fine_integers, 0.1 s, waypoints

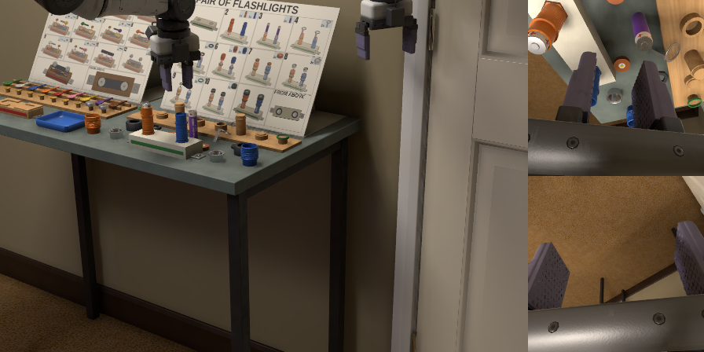R 104 -250 207, 0 -3 -100, 4 -100 3, 94. L 276 158 131, 0 -1 -100, 10 -100 1, 34. Base. Camera -1505 541 609, 89 -29 -36, -31 -95 -1
10352,-25025,20677,31065,606,12,9400,27640,15843,13138,31278,1496,-41,3406,0,0,0

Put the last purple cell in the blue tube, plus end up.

10320,-24991,20678,31202,623,68,9400,27858,12788,9754,31221,1494,-117,3406,-5,-8,1
